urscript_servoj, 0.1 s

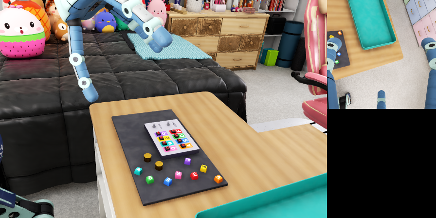R joints 44 -13 128 29 16 63, 344 -306 394, 53 -43 -73, -63 -77 0, 142, tips 0 -82 147, 71 41 147, -71 41 147. Torso joints 243. Base. Camera 251 -659 517, 33 81 -49, 94 -34 7
servoj([0.7740, -0.2217, 2.2393, 0.5127, 0.2859, 1.0939])
rq_move(0)
set_thumb([0.000, -0.082, 0.147])
set_index([0.071, 0.041, 0.147])
set_middle([-0.071, 0.041, 0.147])
set_torso([0.243])
set_base([0.000, 0.000, 0.0000])

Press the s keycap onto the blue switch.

servoj([0.7821, -0.2352, 2.2495, 0.5348, 0.2895, 1.0688])
set_base([0.014, -0.004, -0.0004])
